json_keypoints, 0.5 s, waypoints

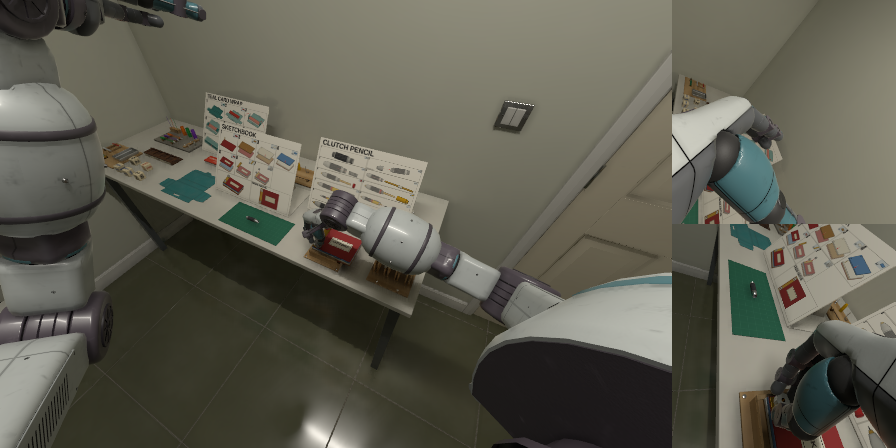R 652 -182 80, -1 1 -100, 99 12 -1, 10, tips 21 43 153, 34 72 155, 9 74 154. L 717 18 692, 47 -83 -30, -86 -51 4, 119, tips 21 14 152, 30 -130 154, 6 -130 154. Base. Head -22 46. Camera 103 -31 749, 64 -26 -72, -38 -93 0
{"right": {"points": [653.1, -182.9, 199.9, 637.2, -183.5, 80.1, 666.9, -179.8, 79.8], "thumb": [20.8, 42.9, 152.6], "index": [34.3, 72.5, 155.0], "middle": [9.0, 73.9, 153.9]}, "left": {"points": [659.9, 117.2, 728.1, 656.7, -17.4, 694.6, 776.4, 53.0, 688.8], "thumb": [21.4, 13.5, 151.9], "index": [29.9, -129.6, 153.6], "middle": [5.8, -130.1, 154.5]}, "base": [0.0, 0.0, 0.000], "head": [-0.386, 0.803]}

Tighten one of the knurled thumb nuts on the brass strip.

{"right": {"points": [653.1, -180.0, 199.3, 646.6, -173.1, 79.3, 659.7, -188.1, 79.3], "thumb": [21.8, 45.7, 151.9], "index": [33.2, 68.9, 154.0], "middle": [9.1, 72.2, 152.9]}, "left": {"points": [660.0, 117.5, 728.0, 656.9, -17.0, 694.5, 776.5, 53.5, 688.7]}, "base": [0.0, -0.1, 0.000], "head": [-0.388, 0.803]}
